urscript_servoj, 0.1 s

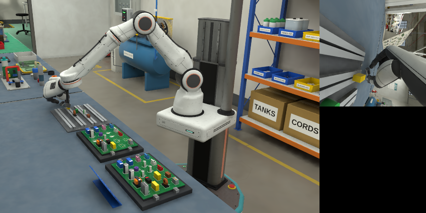R joints 36 35 97 -97 62 41, 439 -550 28, -65 -44 -62, 57 -82 -1, 15, tips 21 41 177, 28 92 178, 4 62 106, -14 57 94, -30 56 85. Torso joints 360. Base. Camera 1356 882 605, -72 -60 -35, -64 76 3
servoj([0.6295, 0.6152, 1.6928, -1.7009, 1.0830, 0.7145])
rq_move(228)
set_thumb([0.021, 0.041, 0.177])
set_index([0.028, 0.092, 0.178])
set_middle([0.004, 0.062, 0.106])
set_ring([-0.014, 0.057, 0.094])
set_little([-0.030, 0.056, 0.085])
set_torso([0.360])
set_base([0.000, 0.000, 0.0000])

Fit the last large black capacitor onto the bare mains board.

servoj([0.6292, 0.6256, 1.6936, -1.7086, 1.0802, 0.7296])
set_ring([-0.014, 0.057, 0.093])
set_base([0.000, 0.000, -0.0001])
